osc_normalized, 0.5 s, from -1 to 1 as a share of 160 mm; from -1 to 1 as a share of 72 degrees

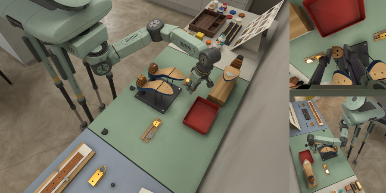R 719 191 961, -11 4 -99, -37 -93 0, 33. Base. Camera 856 -452 1732, -34 47 -82, 82 58 0

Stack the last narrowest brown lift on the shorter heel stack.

[-0.677, 0.057, 0.302, 0.001, -0.009, -0.414, 0.61, 0.000, 0.000, 0.000]
